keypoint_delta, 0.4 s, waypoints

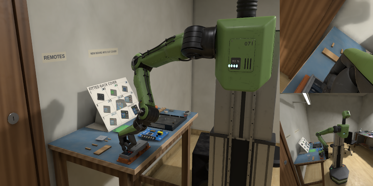R -80 497 1001, -6 100 1, -87 -6 49, 0, tips 21 44 80, 17 49 125, 6 43 75, -10 41 66. Base. Camera 534, -1 22 98, 100 3 0

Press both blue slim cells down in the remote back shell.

R502500499500500500500500500t500500500i501499499m500500500r500499500
